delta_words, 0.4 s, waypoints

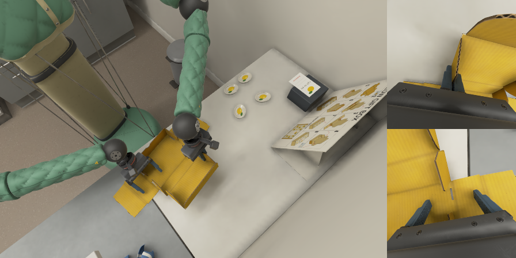R -273 948 220, 46 81 -36, -62 1 -79, 101. L -41 859 285, 22 96 -18, -64 0 -77, 2. Base. Camera 967, -9 90 43, 100 10 0

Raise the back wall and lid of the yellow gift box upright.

R left 2 down 9 tipnear 1 cw 1 tipright 1 close 1 L left 32 up 21 away 27 tipnear 12 tipright 14 close 2 B500500500
